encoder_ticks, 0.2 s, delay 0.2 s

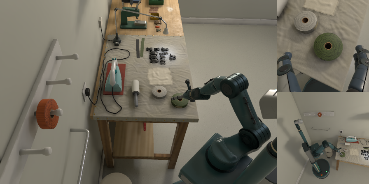R joints 109 -99 41 112 27 -14 71, 460 -236 117, 61 -22 -76, -34 -94 0, 106, tips 0 -72 117, 10 71 118, -10 71 118. Torso joints 762. Camera -13 608 1217, 47 -46 -76, -69 -72 1
3290,917,2514,3321,2360,1886,2857,106,0,-72,117,10,71,118,-10,71,118,762

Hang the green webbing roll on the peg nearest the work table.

3242,1007,2630,3286,2178,1811,3005,106,0,-71,117,10,71,118,-10,71,118,763
